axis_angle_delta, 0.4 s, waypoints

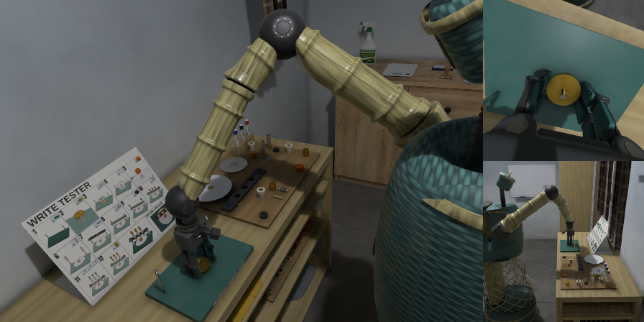R 652 136 43, 0 0 -100, -1 100 0, 53. Base. Camera 105 595 794, 51 -68 -53, -84 -52 -13

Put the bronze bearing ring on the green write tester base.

position: 0.0 0.0 -0.3; rotation: 0.36 -0.93 -0.12 0.3; gripper: 4.4
base: 0.0 0.0 0.0
